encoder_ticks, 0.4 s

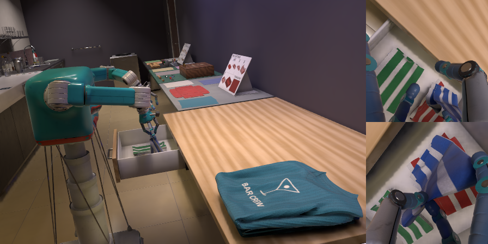R joints 83 7 -84 87 -117 81 99, 396 81 814, 26 2 -97, -97 -1 -26, 0, tips 0 -7 121, 75 0 122, 0 5 119, -76 0 121. L joints 47 78 -50 137 51 -76 -108, 429 305 907, 53 -1 -85, 85 1 53, 33, tips 0 23 123, 93 0 112, 0 -23 123, -91 0 113. Torso joints 409. Base. Camera 325 -1601 1357, 13 95 -29, 98 -17 -11
2994,2128,1094,3041,722,2972,3174,0,0,-7,121,75,0,122,0,5,119,-76,0,121,2578,2938,1479,3602,2629,1187,823,33,0,23,123,93,0,112,0,-23,123,-91,0,113,409,0,0,2048

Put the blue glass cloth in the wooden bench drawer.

2986,2123,1085,3051,711,2972,3190,0,0,16,102,75,0,122,0,-24,92,-75,0,121,2578,2938,1479,3602,2629,1187,823,34,0,24,123,95,0,109,0,-23,123,-95,0,109,409,0,0,2048
